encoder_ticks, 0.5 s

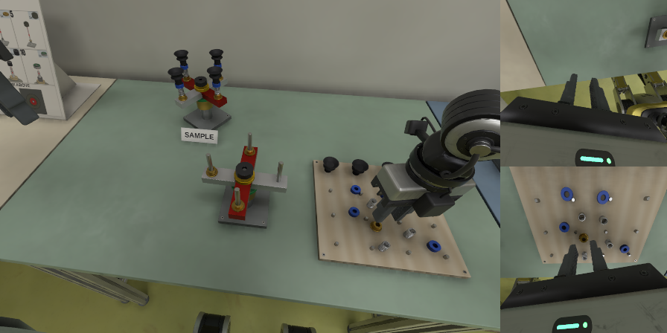R joints 77 61 -88 128 -100 87 -125, 337 -216 868, 0 0 -100, 21 -98 0, 25. L joints 99 80 -73 119 -75 112 20, 330 350 1051, 0 0 -100, -38 -93 0, 25. Torso joints 377. Base. Camera 115 9 1244, 62 7 -78, 12 -99 0
2928,2745,1047,3507,906,3033,629,25,3178,2957,1216,3398,1191,3321,2272,25,377,0,0,2048

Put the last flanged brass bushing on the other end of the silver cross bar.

2892,2736,1026,3491,859,3002,629,25,3178,2957,1216,3398,1191,3321,2272,25,377,0,0,2048
